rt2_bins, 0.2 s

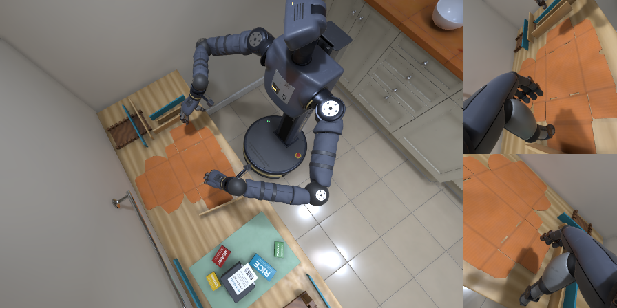R 491 -215 961, -9 0 -100, 100 0 -9, 96, tips 15 -12 123, 21 106 124, 4 106 125, -13 107 122, -28 104 102. L 590 144 958, 16 0 -99, -29 96 -4, 57, tips 15 -10 124, 21 -81 125, 4 -82 125, -12 -82 122, -28 -84 109. Base. Camera 610 376 1995, -14 -28 -95, -82 58 -5

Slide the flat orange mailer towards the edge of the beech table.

0 128 128 128 128 128 128 0 128 128 128 128 128 128 128 128 128 128 128 128 128 128 128 131 142 120 130 125 99 127 128 125 128 128 130 128 128 130 128 128 130 128 128 131 128 128 128 128
